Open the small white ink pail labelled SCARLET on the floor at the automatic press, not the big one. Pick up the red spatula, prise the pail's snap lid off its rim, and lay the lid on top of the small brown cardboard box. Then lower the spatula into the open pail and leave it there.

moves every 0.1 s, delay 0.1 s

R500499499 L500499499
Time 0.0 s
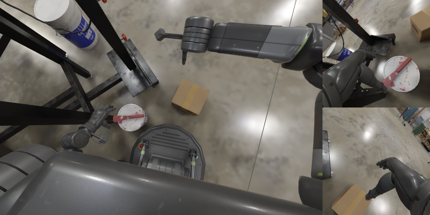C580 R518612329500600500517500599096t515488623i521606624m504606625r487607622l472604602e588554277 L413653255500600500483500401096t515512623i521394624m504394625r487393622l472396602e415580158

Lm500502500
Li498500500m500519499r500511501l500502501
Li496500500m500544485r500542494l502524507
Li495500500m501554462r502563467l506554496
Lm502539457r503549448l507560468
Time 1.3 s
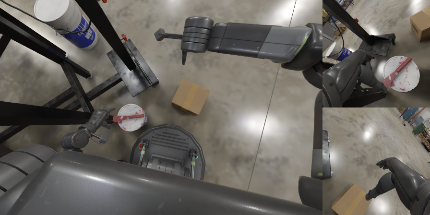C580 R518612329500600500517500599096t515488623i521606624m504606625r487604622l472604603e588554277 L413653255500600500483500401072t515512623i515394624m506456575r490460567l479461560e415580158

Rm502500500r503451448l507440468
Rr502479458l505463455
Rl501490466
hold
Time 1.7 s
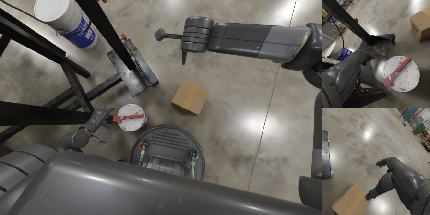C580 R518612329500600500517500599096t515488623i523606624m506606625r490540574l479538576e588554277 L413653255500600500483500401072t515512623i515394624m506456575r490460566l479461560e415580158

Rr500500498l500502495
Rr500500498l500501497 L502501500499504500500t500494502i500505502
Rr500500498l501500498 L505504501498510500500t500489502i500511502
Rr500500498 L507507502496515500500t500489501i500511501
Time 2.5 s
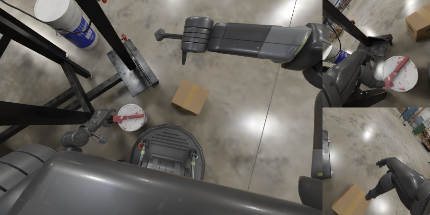C580 R517612329500600500517500599096t515488623i523606624m506606625r490539567l479539560e587554277 L413653255500600498477498403047t515496625i515412625m506456575r490460566l479461560e411580160

Lt500496500i500505500
Lt500497500i500505500
Lt500498500
Lt500497500
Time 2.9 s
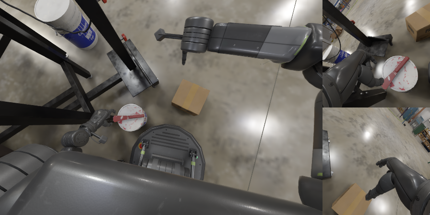C580 R517612329500600500517500599096t515488623i523606624m506606625r490540567l479539560e587554277 L413654255500600498477498403034t515488625i515420625m506456575r490460566l479461560e411580160

Lt500500499
L504504507t500494499i500507499m500500499r500500499l500500499
L512510519t500498500i500502500
L519516529i500498500m501500500r499500500l501500500e502532524
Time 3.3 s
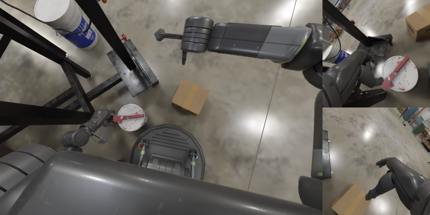C580 R517612329500600500517500599096t515488623i523606624m506606625r490540567l479539560e587554277 L414654256500600498477498403029t515485624i515424625m506456574r490460566l478461560e411581161

L524519534m500500501r500500501e504536530
L524520535t500501500e508536532
L524519535e505532533
L521516530e504525530
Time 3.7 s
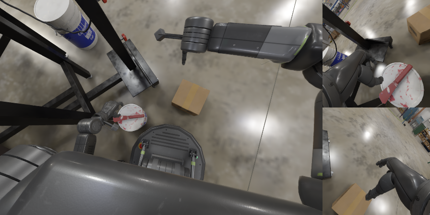C580 R518612329500600500517500599096t515488623i523606624m506606625r490540567l479539560e588554277 L423662269500600498477498403029t515484624i515423625m506456575r490460566l479461560e414596172

L516513524
L511507515
L505502506
hold
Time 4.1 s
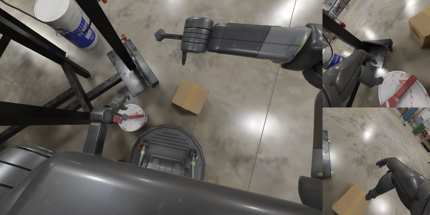C580 R518612329500600500517500599096t515488623i523606624m506606625r490540567l479539560e588554277 L430668280500600498477498403030t515484624i515423625m506456575r490460566l479461560e416604182

hold
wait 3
L500498499
hold
hold
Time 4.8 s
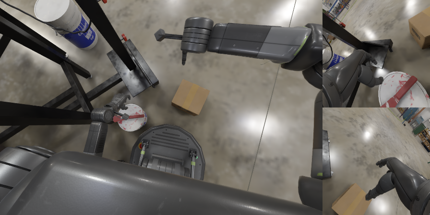C580 R518612329500600500517500599096t515488623i523606624m506606625r490540567l479539560e588554277 L430668280500600498477498403030t515484624i515423625m506456575r490460566l479461560e416604182

L500500500500501500500
L503504501499506500500
L506508503497512500500
L507511505496517500500
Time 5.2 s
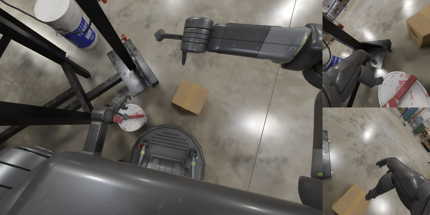C580 R518612329500600500517500599096t515488623i523606624m506606625r490540567l479539560e587554277 L431670280500600497472497404030t515484624i515423625m506456575r490460566l479461560e415604183

L508514505495519500500
L509514505495519500500
L509514505495519501500
L508513505495519501500
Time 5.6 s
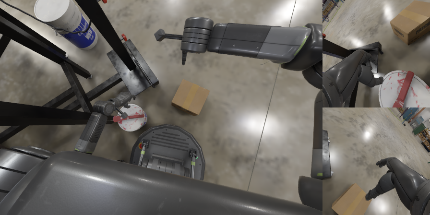C580 R518612329500600500517500599096t515488623i523606624m506606625r490540567l479539560e588554277 L434676282498600490447491416030t515484624i515423625m506456575r490460566l479461560e403604194

L508513504495519500500e487503534
L507512503495519500500e490503532
L506511501495520500500e492502531
L504508499495520500500e493500528
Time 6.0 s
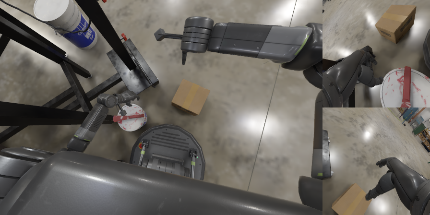C581 R522612334500600500519500598096t515488623i523606624m506606625r490540567l479539560e592554280 L441681290493598484425484435030t515484624i515423625m506456575r490460566l479461560e400604214

L503506496495519500500
L502504494494519500500
L501503492494519500500
L501502491495519500500
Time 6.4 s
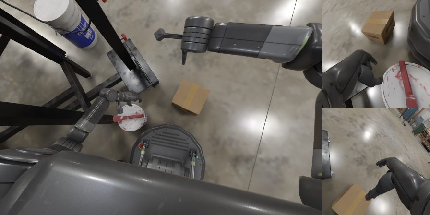C581 R522611334500600500519500598096t515488623i523606624m506606625r490540567l479539560e592554280 L442684287487597478409480464030t515484624i515423625m506456575r490460566l479461560e397603226

L500502490495519500500
L500501490495519500500
L500501490495520500500
L500502491495520501500
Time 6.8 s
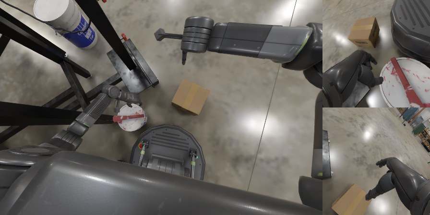C581 R522611334500600500519500598096t515488623i523606624m506606625r490540567l479539560e592554280 L442685283480595476403478492030t515484624i515423625m506456575r490460566l479461560e396603233

L500502491495519501500
L500502490494519500500
L500501490494519500500
L500501490495519500500
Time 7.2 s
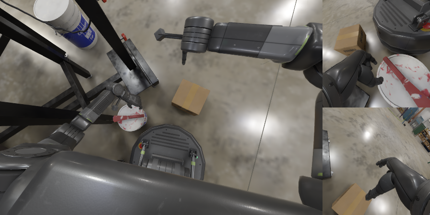C581 R522611334500600500519500598096t515488623i523606624m506606625r490540567l479539560e592554280 L441686280474593475404478518030t515484624i515423625m506456575r490460566l479461560e397603238

L500502490495519500500
L498502490495520501500
L497501491495520501500
L495500491495519500500
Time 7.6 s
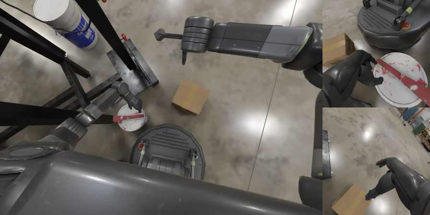C581 R522611334500600500519500598096t515488623i523606624m506606625r490540567l479539560e592554280 L440687276466591477413479546030t515484624i515423625m506456575r490460566l479461560e400604243

L493500491495519500500
L491500491495519501500
L491500492495519501500
L491500492495519500500
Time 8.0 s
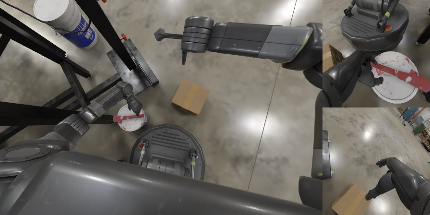C581 R522611334500600500519500598096t515488623i523606624m506606625r490540567l479539560e592554280 L436688272459589481432484572030t515484624i515423625m506456575r490460566l479461560e402604248

L490500492494519500500
L490499492494519501500
L490499492495519501500
L490500491495520500500
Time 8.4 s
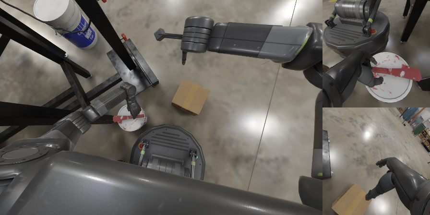C581 R522611334500600500519500598096t515488623i523606624m506606625r490540567l479539560e592554280 L432688269455588485452490587030t515484624i515423625m506456575r490460566l479461560e403604251

L490500492495519500500
L490499492495519501500
L491499492495518501500
L492499493496515500500
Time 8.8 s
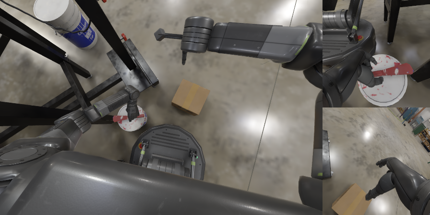C581 R522611334500600500519500598096t515488623i523606624m506606625r490540567l479539560e592554280 L428688266451587492478496597030t515484624i515423625m506456575r490460566l479461560e404604252

L494499495497511500500
L497499497
L500499499500502500500
hold
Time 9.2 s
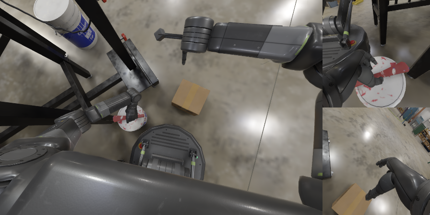C581 R522611334500600500519500598096t515488623i523606624m506606625r490540567l479539560e592554280 L426689265450587496491500600030t515484624i515423625m506456575r490460566l479461560e404604253

hold
R500500499 L500500499
R500507499e500506503 L499506497499500501500e501508500
R500517499499500500500e502515507 L500514496e499517502
R501521499e503521510 L500517497e495522504
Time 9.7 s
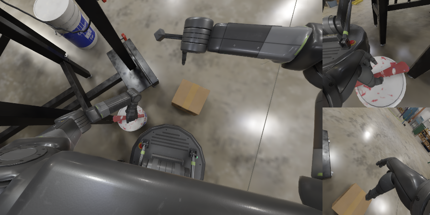C581 R522614333500600500519500598096t515488623i523606624m506606625r490540567l479539560e592556282 L425691264450586495492501600030t515484624i515423625m506456575r490460566l479461560e404607253

R501512500e504516510 L500512502e492517505
R501497500501500500500e503504506 L501503504501500499500e494508505
R500492499502500500500e501497502 L501497503
L500497501501500500500
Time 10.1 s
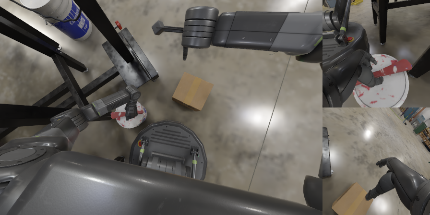C583 R516609326500600499517501598096t515488623i523606624m506606625r490540567l479539560e587551277 L420686255450587495490501600030t515484624i515423625m506456575r490460566l479461560e395602245

hold
L501500499
L501499500
L501500500
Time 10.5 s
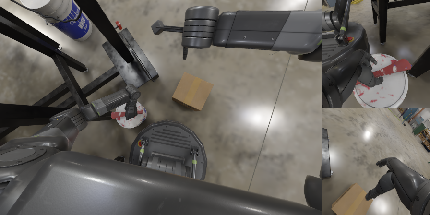C582 R516608326500600500517500598096t515488623i523606624m506606625r490540567l479539560e587550278 L420686256450587495490500600030t515484624i515423625m506456575r490460566l479461560e395602246

L502503500500499500500
L503504500
L503504500
L502503500
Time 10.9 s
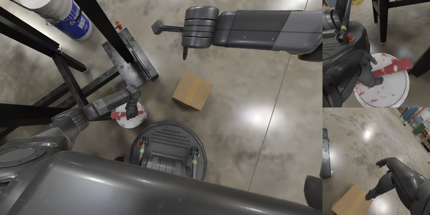C582 R515608326500600500517500598096t515488623i523606624m506606625r490540567l479539560e587550278 L421687256451587495489500599030t515484624i515423625m506456575r490460566l479461560e397603246

L502503499
L502504499
L501505499
L500504500
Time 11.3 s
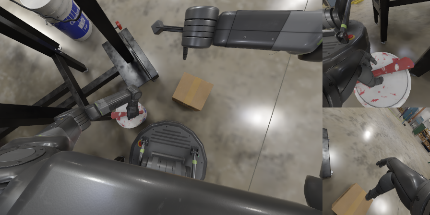C582 R515608326500600500517500598096t515488623i523606624m506606625r490540567l479539560e587550278 L421689256451587495489500599030t515484624i515423625m506456575r490460566l479461560e398604246

L500504500
L500504500
L500504499
L500504499
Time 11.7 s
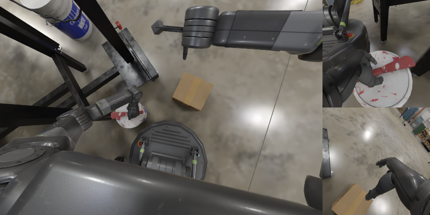C582 R515608326500600500517500598096t515488623i523606624m506606625r490540567l479539560e587550278 L421691256451587495489500599030t515484624i515423625m506456575r490460566l479461560e400604246

L501503499
L501503500
L500502500
L500499500
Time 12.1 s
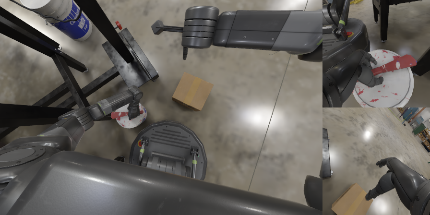C582 R515608326500600500517500598096t515488623i523606624m506606625r490540567l479539560e587550278 L422693256451587495489500599030t515484624i515423625m506456575r490460566l479461560e401605246

hold
Lt499500500
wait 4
Lt499495500i499504500
L500500499
Lt500495500i500504500
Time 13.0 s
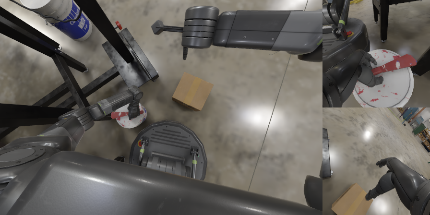C582 R515608326500600500517500598096t515488623i523606624m506606625r490540567l479539560e587550278 L422693256450587495489500599026t515482624i515425625m506456575r490460566l479461560e401605246

Lt499496500i500505500
Lt499496500
Lt499496500i500505500
Lt499495500i500505500
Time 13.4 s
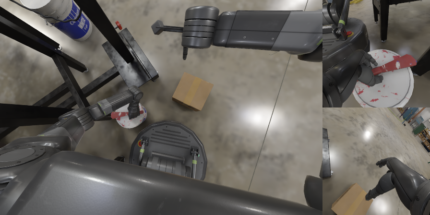C582 R515608326500600500517500598096t515488623i523606624m506606625r490540567l479539560e587550278 L422693256450587495489500599023t516480625i515428625m506456575r490460566l479461560e401605246

Lt499495500i500505500
Lt499495500i500506500
Lt499494500i500506500
Lt499494500i500506500
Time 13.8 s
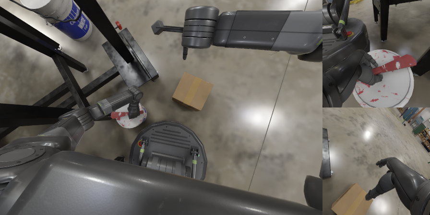C582 R515608326500600500517500598096t515488623i523606624m506606625r490540567l479539560e587550278 L422693256450587495489500599017t516476625i515432626m506456575r490460566l479461560e401605246

Lt499494499i500507499
Lt499494499i500508499
Lt499497499i500504499
Lt500489497i502513496m500500498r500500498l500500499
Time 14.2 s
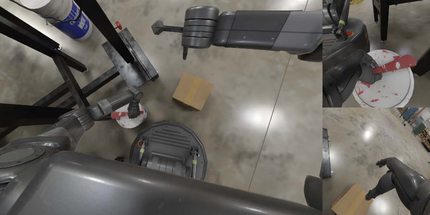C582 R515608326500600500517500598096t515488623i523606624m506606625r490540567l479539560e587550278 L421693256450587494489500599011t516472625i515436626m506456575r490460566l479461560e401605246

Lt502478493i504523491m500500497r500500497l500500497
Lt503470488i506530487m500500497
L500500500m500500497r500500497l501500497
Lm500500497r500500497
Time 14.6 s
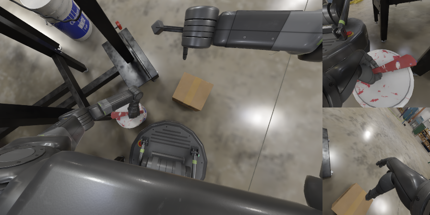C582 R515608326500600500517500598096t515488623i523606624m506606625r490540567l479539560e587550278 L422693256450587495489500599008t516471624i515438625m506456572r490460564l479461557e401605246

Lm500500497r500500497l500500498
Lt502471489m500500497r500500497l500500498
hold
R500500498500501501500 L500498500m500500497r500499497l500499498
R501504490497504503500 L501488501500499500500
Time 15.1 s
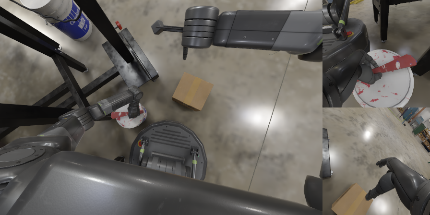C582 R515608326500600500518500598096t515488623i523606624m506606625r490540567l479539560e587550278 L422693256451587495489500599008t516470624i515438625m506456567r491460559l479460553e401605246

R501510482494508506500 L506477503500498500500t502474490i505526489m500500497l500499498
R502514476491512509500 L521476512501496499500t501482495i503518494m500500497r499499498
R501516472490514510500 L537484521501493498500t500487496i502514495l500499499
R502517472490514510500 L547491528501490497500t501484495i503517494m500499498r499499499l500499499
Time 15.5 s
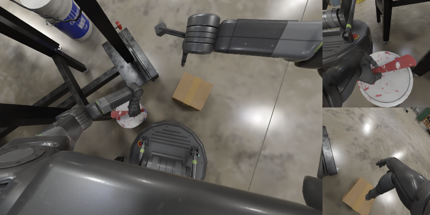C582 R515613318490599491530511595096t515488623i523606624m506606625r490540567l479539560e589554276 L427686260452587493485500599009t516471624i515438626m507456564r490459557l479459552e399604247

R502517472490513510500 L549495530501490497500t501485496i503515495r500498499
R502517471490513511500 L550496530501490497500t501486496i502514495
R501517471490514511500 L550496529502490497500
R501518471490514510500 L550496529502489496500i502514496
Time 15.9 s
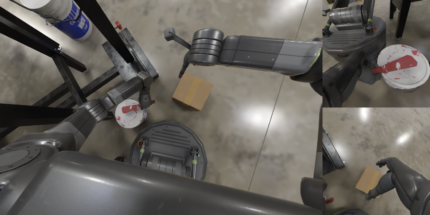C582 R515620306472594481544530585096t515488623i523606624m506606625r490540567l479539560e593561271 L448684272457589487471500596010t516471624i515438625m507455562r490457556l478458551e413608255

R501517471490513510500 L549496529502490496500
R502518471490513510500 L549496529502490496500
R502517471490514510500 L546498527501491497500t501485496i502516495e541492524
R501517471490514510500 L535507521501493497500e537490523
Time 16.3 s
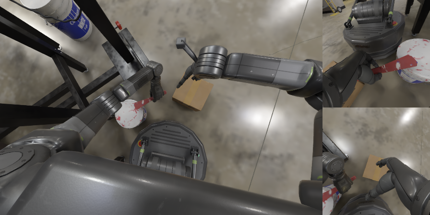C582 R515628294455586475554548569096t515488623i523606624m506606625r490540567l479539560e597570264 L469683283464592483457500590010t516471624i515437626m507455562r490457556l478458551e430608263

R501518471490513510500 L522518513501495498500t502482494i503519493e534491517
R501518471490513510500 L508524505t502479493i504521492
R501518470490514511500 L501523501t502476491i504524490
R501518470490514511500 L498514499t503473490i505526488
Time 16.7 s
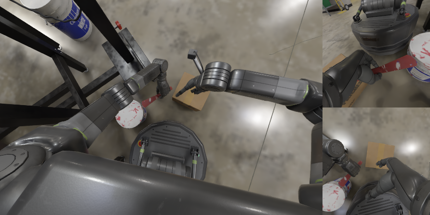C582 R514636280435572475557567547096t515488623i523606624m506606625r490540567l479539560e604578252 L477692288467592481451500587009t516471624i515438626m507455562r490457556l478458551e446604271

R501518470490513510500 Lt503471489i506529487
R501518470490513510500 Lt503474490i505526489
R501518470490514510500 Lt502482495i503517494
R501518471490514510500 Lt501486496i502513496
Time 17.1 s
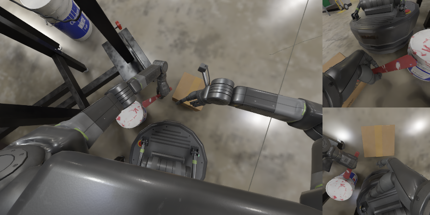C582 R514642270423560479554580528096t515488623i523606624m506606625r490540567l479539560e608583243 L476693288467593482452500587009t516471624i515438625m507455562r490457556l478458551e448604271

R500517472491512509500
R500514476493510508500
R500510482494508506500
R501505490
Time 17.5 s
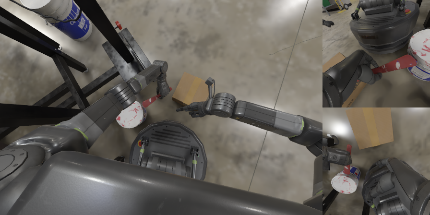C582 R514649259413547486546588509096t515488623i523606624m506606625r490540567l479539560e612586230 L476693288467593482452500587010t516471624i515438626m507455562r490457556l478458551e447604271

R500501497499501501500
hold
hold
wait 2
R499499499
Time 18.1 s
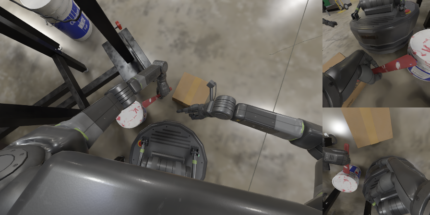C582 R514650258412545487545589506096t515488623i523606624m506606625r490540567l479539560e613586228 L476693288467593482452500587010t516471624i515438626m507455562r490457556l478458551e448604271

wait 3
L499499499
L497498498
L496498497
L496498497
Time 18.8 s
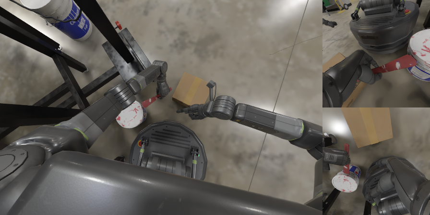C582 R514650258412545487545589506096t515488623i523606624m506606625r490540567l479539560e613586228 L476693288467593482452500588010t516471624i515438626m507455562r490457556l478458551e447605271

L496498497
L496498497
L496498497
L495498497
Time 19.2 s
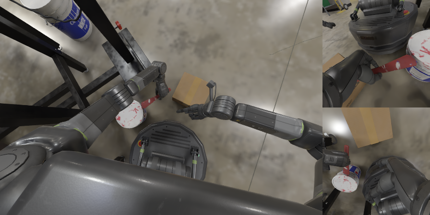C582 R514650258412545487545589506096t515488623i523606624m506606625r490540567l479539560e613586228 L474693287467593482452500588010t516471624i515438626m507455562r490457556l478458551e444606270

L496498497
L497499498
L498499499
L497499499
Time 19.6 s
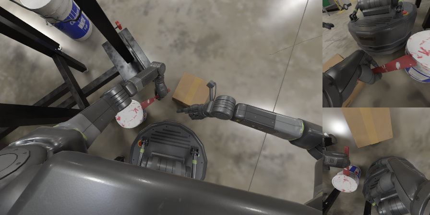C582 R514650258412545487545589506096t515488623i523606624m506606625r490540567l479539560e613586228 L473693286467593482452500587010t516471624i515438626m507455562r490457556l478458551e442606269

L497498498
L497498498
hold
L498499498
